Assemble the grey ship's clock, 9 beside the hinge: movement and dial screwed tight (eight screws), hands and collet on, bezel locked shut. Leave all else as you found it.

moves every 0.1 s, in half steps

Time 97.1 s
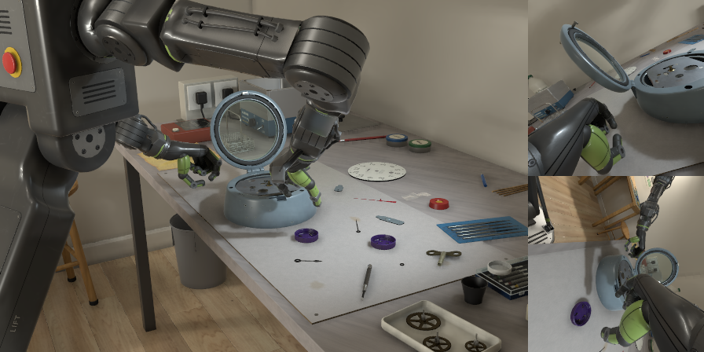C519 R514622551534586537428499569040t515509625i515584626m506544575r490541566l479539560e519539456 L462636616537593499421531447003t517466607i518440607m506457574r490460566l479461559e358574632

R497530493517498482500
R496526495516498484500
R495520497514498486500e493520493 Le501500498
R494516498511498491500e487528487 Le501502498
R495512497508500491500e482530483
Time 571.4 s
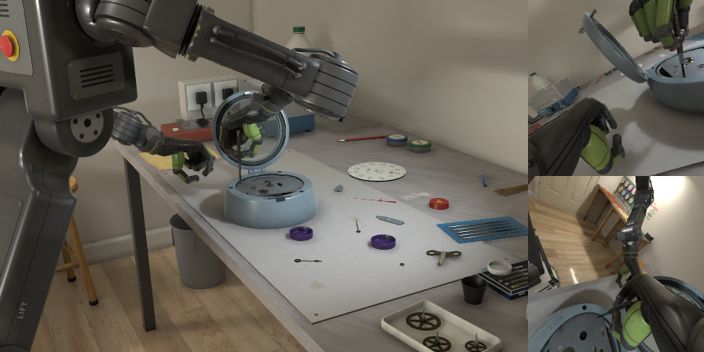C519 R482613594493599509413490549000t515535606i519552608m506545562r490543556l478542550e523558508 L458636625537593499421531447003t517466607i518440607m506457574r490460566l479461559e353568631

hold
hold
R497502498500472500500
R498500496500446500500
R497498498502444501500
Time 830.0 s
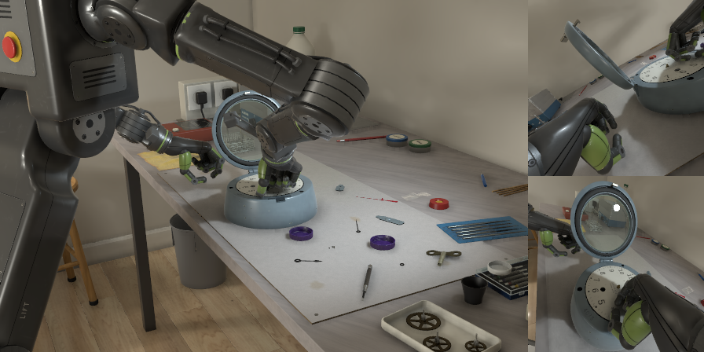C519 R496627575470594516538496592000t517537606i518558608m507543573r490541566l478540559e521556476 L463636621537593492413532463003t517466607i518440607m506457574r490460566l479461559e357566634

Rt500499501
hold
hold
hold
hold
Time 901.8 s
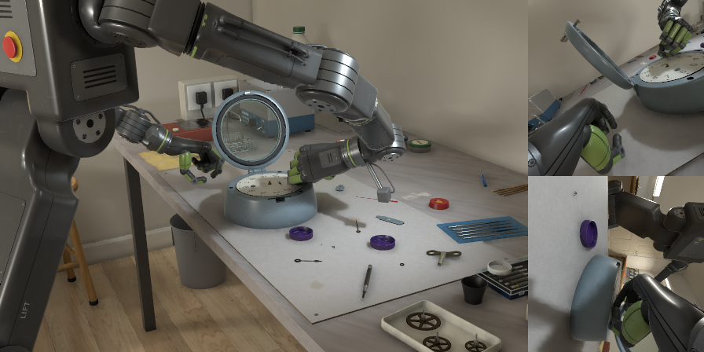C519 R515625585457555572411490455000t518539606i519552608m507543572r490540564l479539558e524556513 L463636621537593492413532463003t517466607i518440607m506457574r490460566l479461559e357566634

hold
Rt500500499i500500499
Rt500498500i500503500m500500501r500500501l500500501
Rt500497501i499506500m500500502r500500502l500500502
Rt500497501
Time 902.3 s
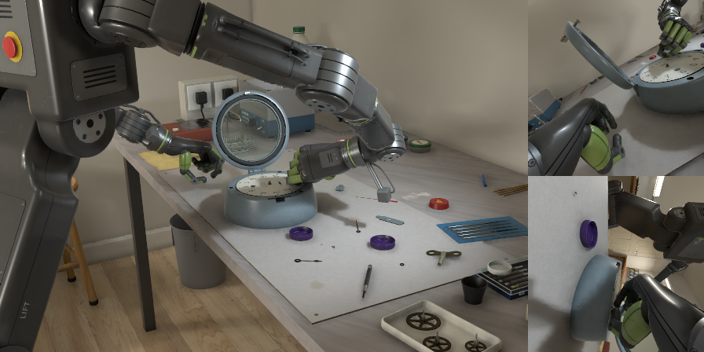C519 R515625585457555572411490455000t518537606i519556608m507543573r490540565l478539559e524556513 L463636621537593492413532463003t517466607i518440607m506457574r490460566l479461559e357566634

Rm499500502
hold
hold
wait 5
R497490498498500499500
R498484496495500497500
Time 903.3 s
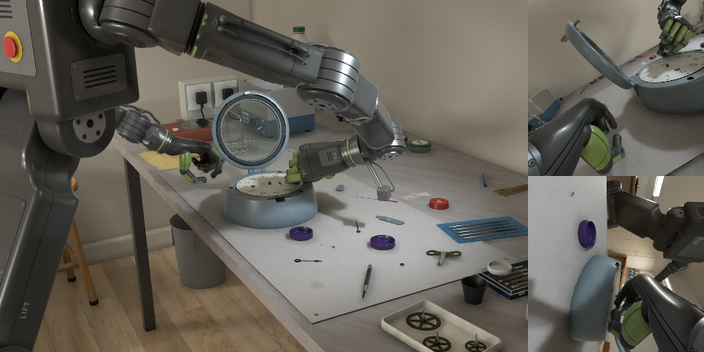C519 R515624585458556572411490455000t517536607i518558608m506543574r490540566l478539560e524556512 L463636621537593492412532463003t517466607i518440607m506457574r490460566l479461559e357566634

R499484490485500490500
R498486484474502485500
R499488483468502483500e517456499
R501490481468500483500
R499490483468500483500
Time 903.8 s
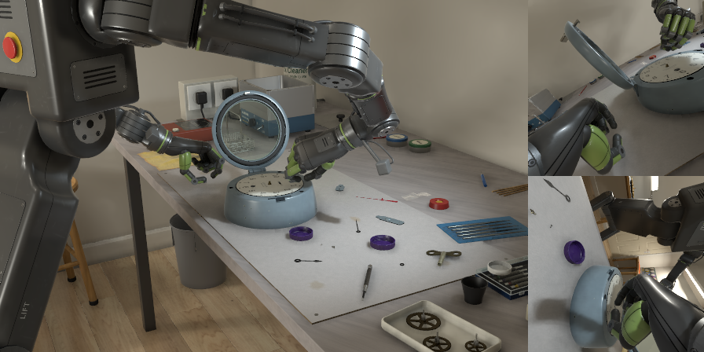C519 R515623580467577555409491459000t517536607i518558608m506543574r490540566l478539560e528546510 L463636621537593492413532463003t517466607i518440607m506457574r490460566l479461559e357566634

R499490483468500483500
R499490483468500483500
R498492482466500482500
R498492484466502482500
R498492484467502485500
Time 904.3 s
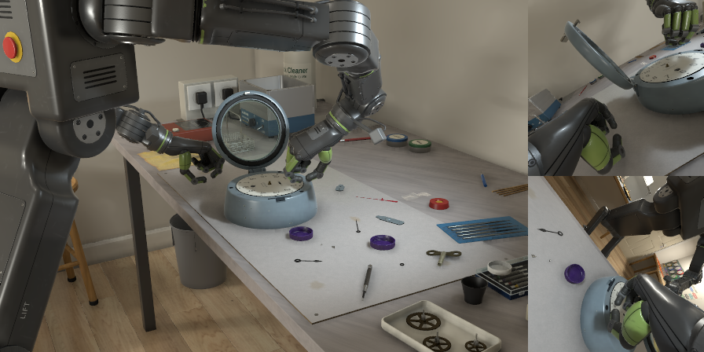C519 R516622575482594528408493462000t517536607i518558608m506543574r490540566l478539560e529538513 L463636621537593492413532463003t517466607i518440607m506457574r490460566l479461559e357566634

R497492483467500485500
R498494484468500483500
R498494484468500483500
R498494484469500484500
R499494490481500489500
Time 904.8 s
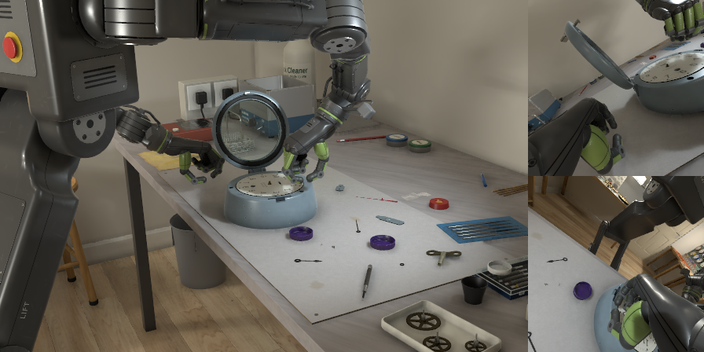C519 R517621570496600499407496464000t517536607i518558608m506543574r490540566l478539560e528534522 L463636621537593492413532463003t517466607i518440607m506457574r490460566l479461559e357566634

hold
hold
hold
hold
hold
hold
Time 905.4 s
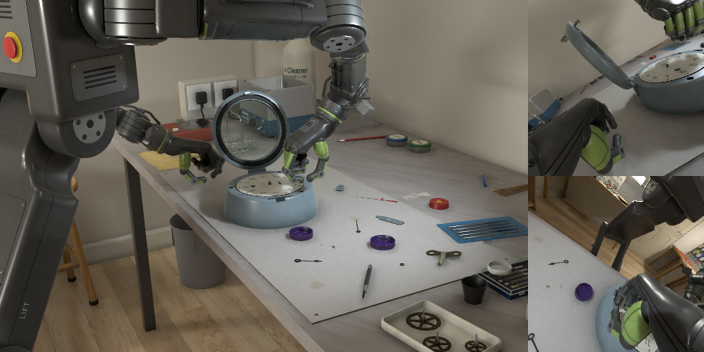C519 R517621569496600498407496464000t517536607i518558608m506543574r490540566l478539560e528533522 L463636621537593492413532463003t517466607i518440607m506457574r490460566l479461559e357566634

R509496465497502498500t500499500i500501500
R521494430492504497500
R527494412492504497500t500499500i500501500
R529498413492502497500
R529502413491502496500
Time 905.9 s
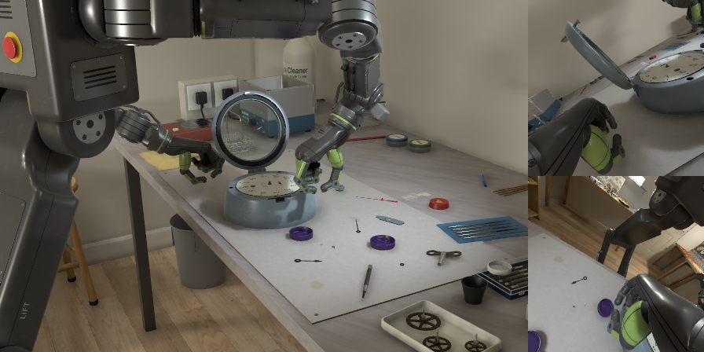C519 R524620550499600492406496467001t517535607i518559608m506543575r490540566l478539560e531530510 L463636621537593492413532463003t517466607i518440607m506457574r490460566l479461559e357566634

R528510422489504495500e503506452
R525538445486502496500
R522568467482500495500
R514578478480500494500
R509570487484500494500
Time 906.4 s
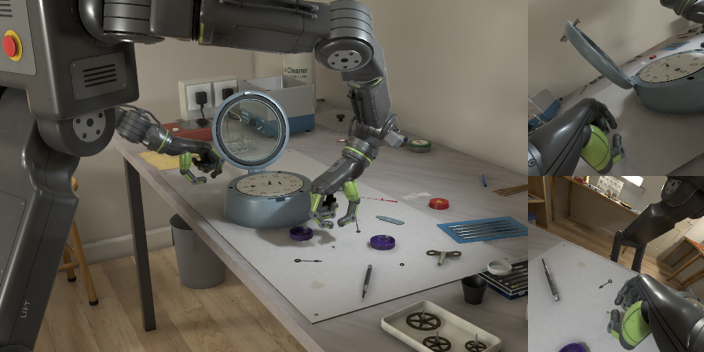C519 R530635538503597477405495469001t517535607i518559608m506543575r490540566l478539560e530538510 L463636621537593492412531463003t517466607i518440607m506457574r490460566l479461559e357566633

R498552492
R489532498498500496500
R491514499499500497500
hold
hold
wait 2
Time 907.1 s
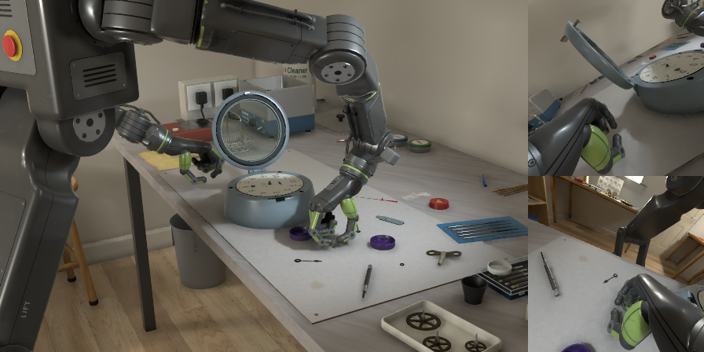C519 R529642537504597475405496469001t517535607i518559608m506543575r490540566l478539560e528544514 L463636621537593492413532463003t517466607i518440607m506457574r490460566l479461559e357566633

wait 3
R497500501500502500500
R494502501500504500500
R493502503500504500500
R494502501500504500500
R494502501500504500500
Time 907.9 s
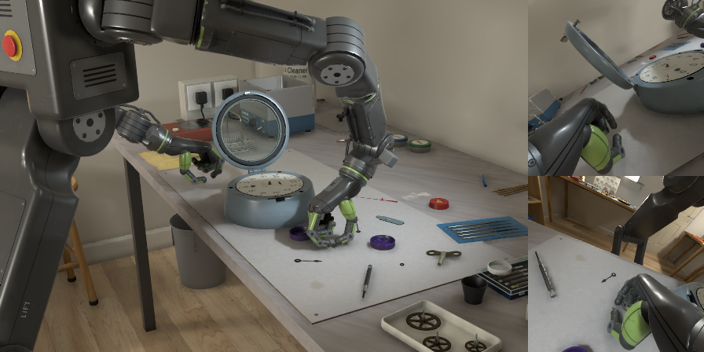C519 R528643538503597475404496472001t517535607i518559608m506543575r490540566l478539560e527545514 L463636621537593492413532463003t517466607i518440607m506457574r490460566l479461559e357566633

R494500501500504500500
hold
R498498499501502498500
hold
hold
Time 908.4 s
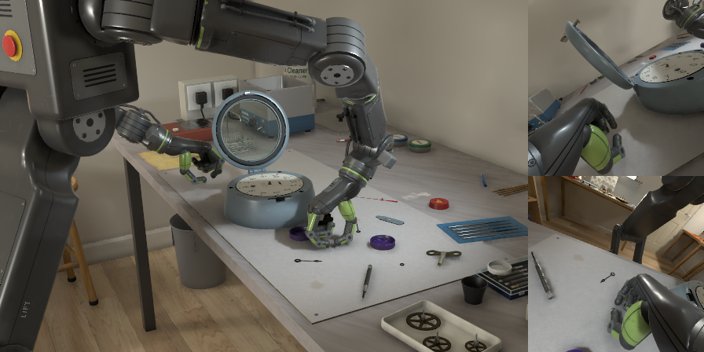C519 R528643538503597475404496474001t517535607i518559608m506543575r490540566l478539560e527545514 L463636621537593492413532463003t517466607i518440607m506457574r490460566l479461559e357566633

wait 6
R498500499
hold
hold
Rt500504500i500495500
hold
Rt500504500i501495500
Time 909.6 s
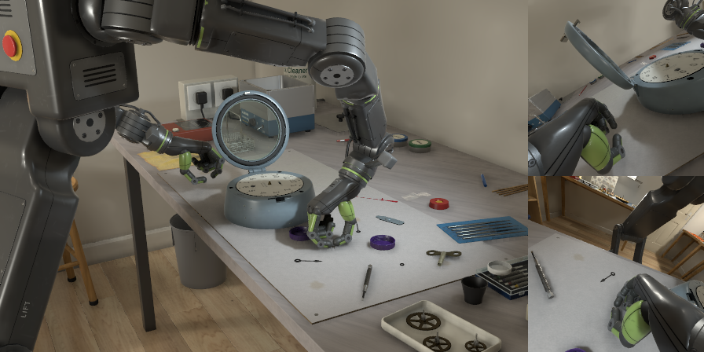C519 R528643538503597475404496474000t518538606i519555608m506543574r490540566l478539560e527546514 L463636621537593492413532463003t517466607i518440607m506457574r490460566l479461559e357566633

Ri501495499
Rt500503500
Rt500503500
Rt500499500i500499500
Rt500500499i500499499m500501499r500500499l501500499
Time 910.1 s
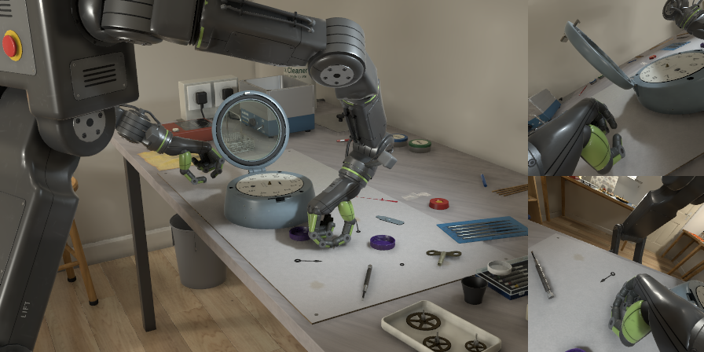C519 R528643538503597475404496474000t518540607i519553608m506543574r490540566l478539560e527546514 L463636621537593492413532463003t517466607i518440607m506457574r490460566l479461559e357566633

Ri500498499m500501498r500500498
Rl500500498
Rm500500498
hold
hold
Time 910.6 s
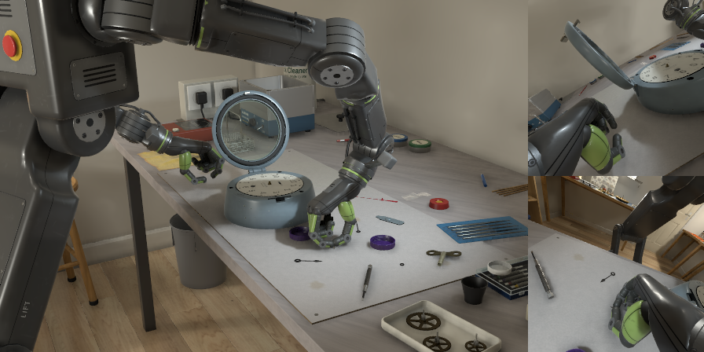C519 R528643538503597475404496474000t518539606i519552608m506544571r490540564l478539558e527546514 L463636621537593492413532463003t517466607i518440607m506457574r490460566l479461559e357566633

hold
Rr500501499
hold
hold
R497498501
hold
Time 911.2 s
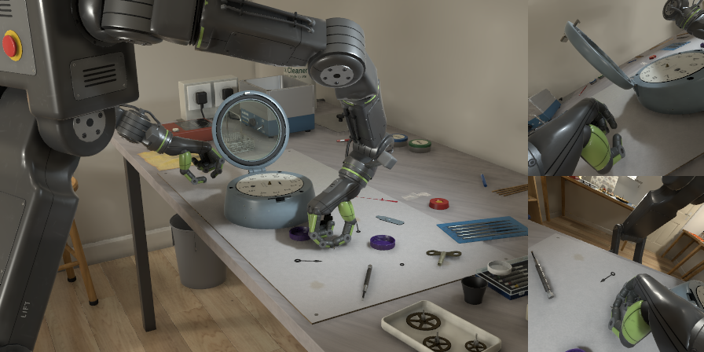C519 R528643538503597475404496474000t518539606i519552608m506544571r490541563l478539557e527546514 L463636621537593492413532463003t517466607i518440607m506457574r490460566l479461559e357566633

R496496502
R498496503
R497496505
R497496505
R496496507
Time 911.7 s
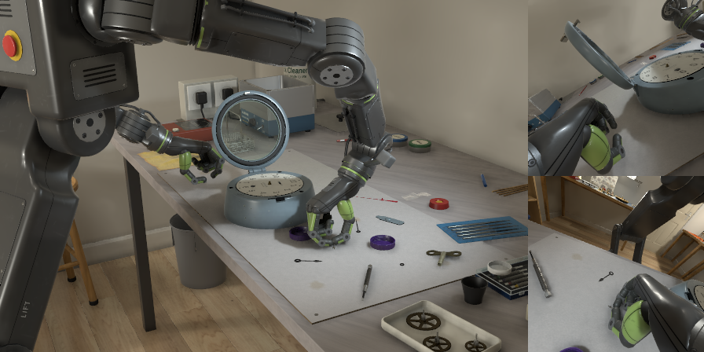C519 R528643539503597475404496474000t518539606i519552608m506544571r490541563l478539557e527546515 L463636621537593492413532463003t517466607i518440607m506457574r490460566l479461559e357566633

R496494507
hold
hold
R498498499
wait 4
R498498499
hold
hold
R499496497500512500500
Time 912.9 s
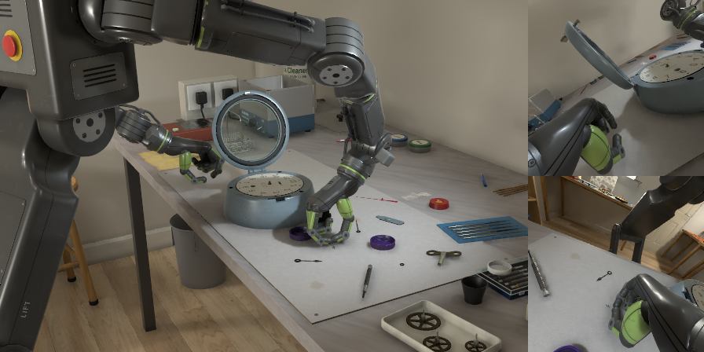C519 R527643540503597475404496474000t518539606i519552608m506544571r490541563l478539557e527546515 L463636621537593492413532463003t517466607i518440607m506457574r490460566l479461559e357566633

R502496494500526500500t500499500i500502500m500500501r500499501l501500501
R501498491500532500500t500497500i499505500m500500502r500500502l500500502
R501498491500530500500t500497500i499506500m500500502l500500502
R503496492500530500500m500500502r500500502
R502496494500530500500
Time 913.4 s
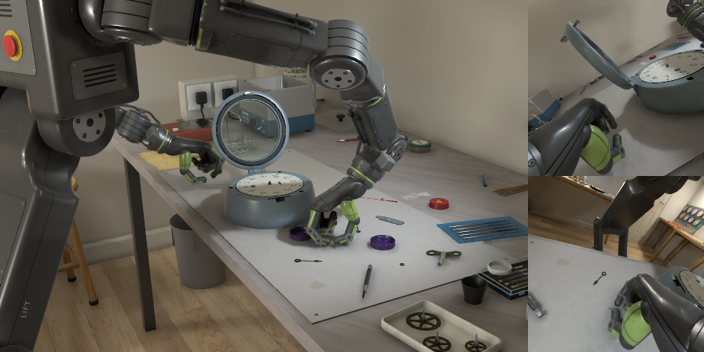C519 R528642538496597475400496500000t517536606i518557608m506544573r490541565l478539559e528546509 L463636621537593492412532463003t517466607i518440607m506457574r490460566l479461559e357566633

R500496493501530498500
R500496493501528498500
R501496496500518500500
R498498499
hold
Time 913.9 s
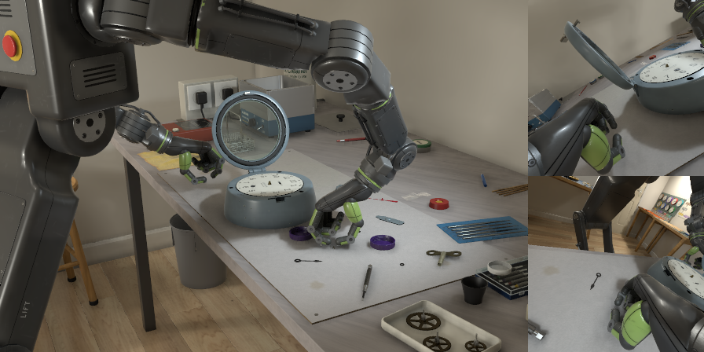C519 R529642537491597476402496520000t517536606i518558608m506544574r490540566l478539560e529546504 L463636621537593492412532463003t517466607i518440607m506457574r490460566l479461559e357566633

hold
hold
R498500499
hold
R497500501
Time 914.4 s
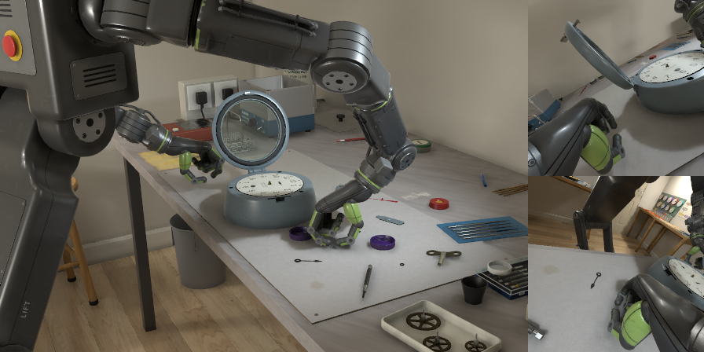C519 R529643537491597476402496520000t517536606i518558608m506544574r490540566l478539560e529546504 L463636621537593492412532463003t517466607i518440607m506457574r490460566l479461559e357566633

R497500501
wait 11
R498500499
hold
hold
hold
hold
Rt500499501
hold
hold
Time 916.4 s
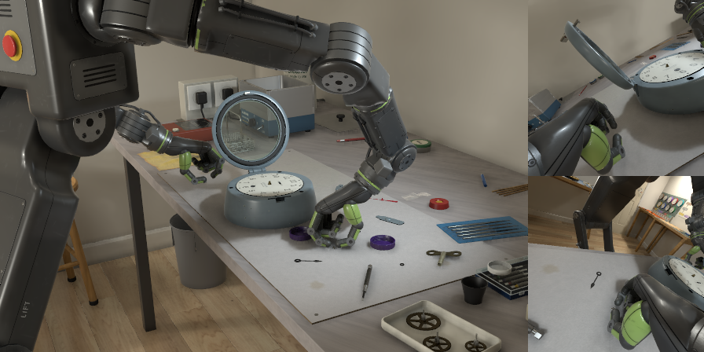C519 R529643537492597476402496520000t518536606i518558608m506544574r490540566l478539560e528546504 L463636621537593492413532463003t517466607i518440607m506457574r490460566l479461559e357566633

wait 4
R497500501
hold
hold
Rt499504500i500495500
hold
Ri501495500
Rt500503500i501496499
hold
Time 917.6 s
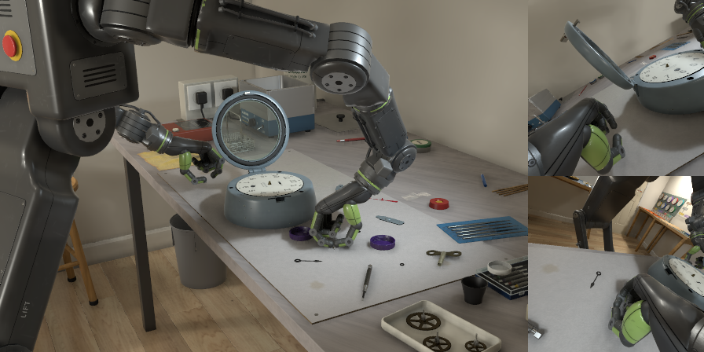C519 R529643537492597476402496520000t518540606i519553608m506544574r490540566l478539560e528547505 L463636621537593492412532463003t517466607i518440607m506457574r490460566l479461559e357566633

R497500498t500503500
Rt500499500m500500499r500500499
Rr500500498l501500499
Rt500500499m500500498l501500498
hold
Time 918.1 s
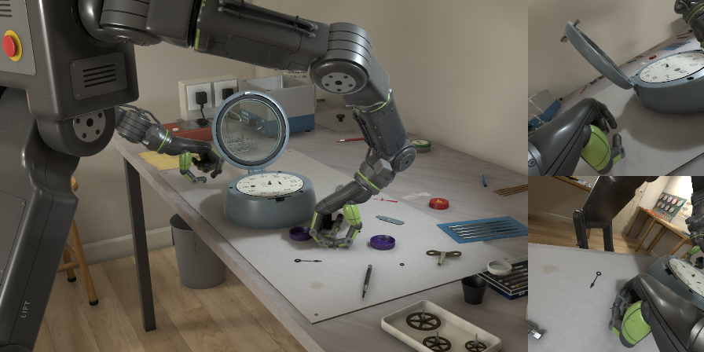C519 R528643537492597476402496520000t517539606i519552608m506544573r490540564l479539559e528547505 L463636621537593492413532463003t517466607i518440607m506457574r490460566l479461559e357566633

Rr500500499l500500499
Rm500500499
hold
hold
hold
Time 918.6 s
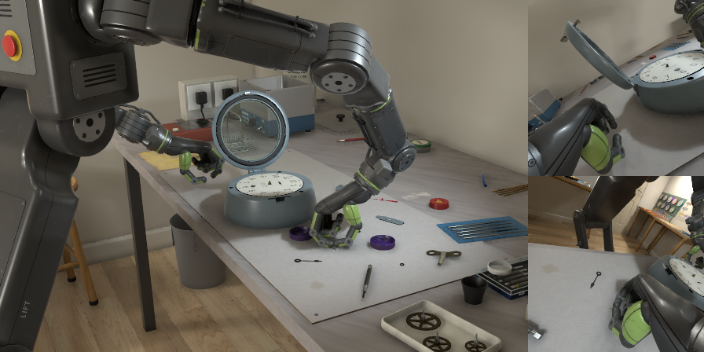C519 R528643537491597476402496519000t517539605i519552608m506544571r490540564l479539558e528547505 L463636621537593492413532463003t517466607i518440607m506457574r490460566l479461559e357566633

hold
hold
R498498499
R498496499
hold
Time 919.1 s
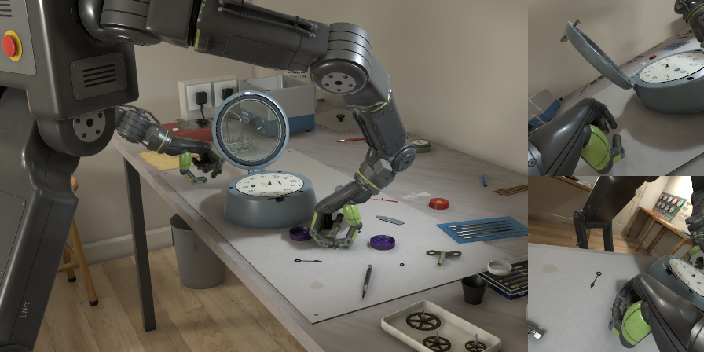C519 R528643537491597476402496519000t517539605i519552608m506544571r490540564l479539558e528547505 L463636621537593492412532463003t517466607i518440607m506457574r490460566l479461559e357566633

R499494502t500501500
R499490504
R498490506
hold
R497496501
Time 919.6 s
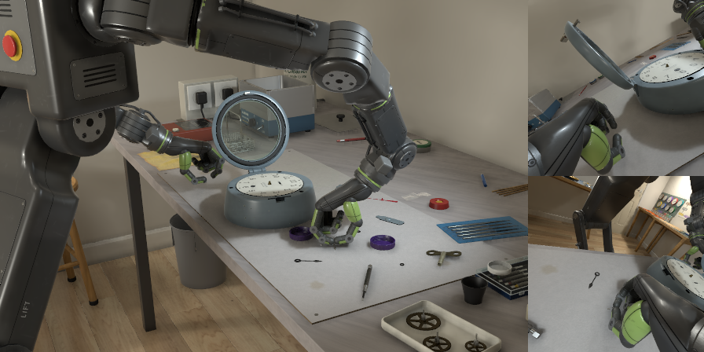C519 R529642538492597476402496519000t517539606i519552608m506544571r490540564l479539558e528546505 L463636621537593492412532463003t517466607i518440607m506457574r490460566l479461559e357566633

hold
hold
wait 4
R497492498509486501500
R495488497517474499500
R495486497522470500500
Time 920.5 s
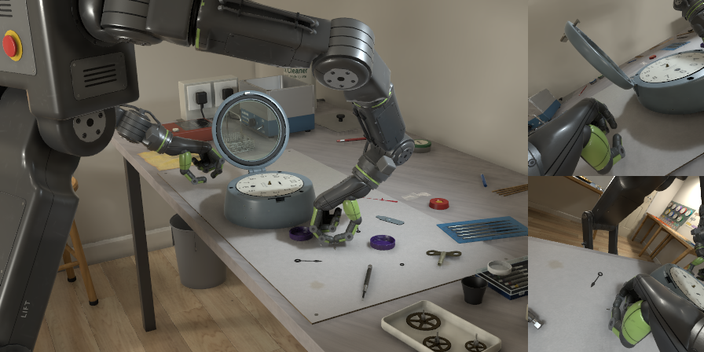C519 R528641538494598483400495507000t517539606i519552608m506544571r490540564l479539558e529545503 L463636621537593492412532463003t517466607i518440607m506457574r490460566l479461559e357566633

R495486497525470502500
R499488494527476506500
R502490494531480508500
R502492494532484509500
R502492494534484511500
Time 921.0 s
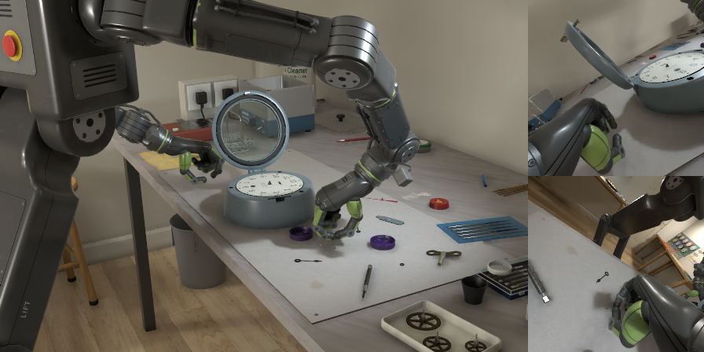C519 R529639538489599510402491484000t517539606i519552608m506544571r490540564l479539558e529543496 L463636621537593492412532463003t517466607i518440607m506457574r490460566l479461559e357566633

R502494494534486511500
R504494493534488511500e500506486
R503494495533488512500
R503494495534486511500
R503496495534486511500
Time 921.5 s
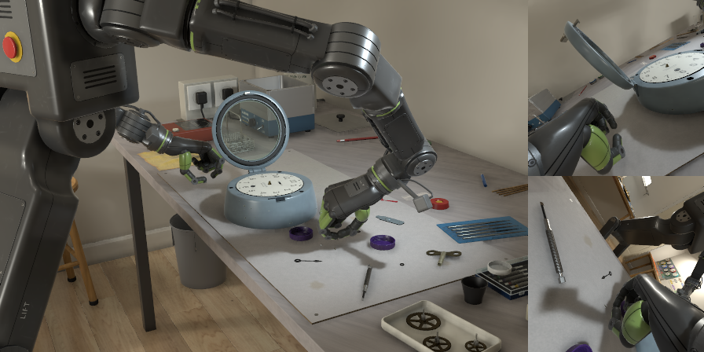C519 R530637537476589538406488468000t517539606i519552608m506544571r490540564l479539558e529545491 L463636621537593492412532463003t517466607i518440607m506457574r490460566l479461559e357566634

R503496495534486511500
R502496497535486512500
R502496497533488512500
R502496497533488512500
R502496497532488509500
